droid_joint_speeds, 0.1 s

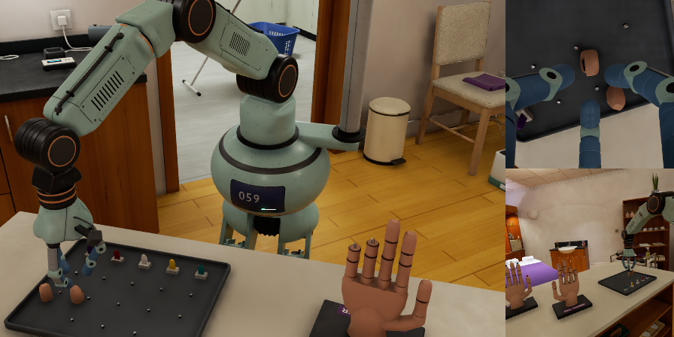R joints 21 44 71 3 58 32, 566 -217 75, 0 0 -100, 58 -81 0, 29, tips 0 -23 147, 20 11 146, -19 11 146. Torso joints 285. Base. Camera 1192 267 684, -85 -21 -48, -25 97 1

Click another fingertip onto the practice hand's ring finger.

[0.00, 0.00, 0.00, 0.00, 0.00, 0.00, 0.80, 0.000, 0.000, 0.000, 0.000, 0.000, 0.000, 0.000, 0.000, 0.000, 0.000, 0.000, 0.000, 0.00]
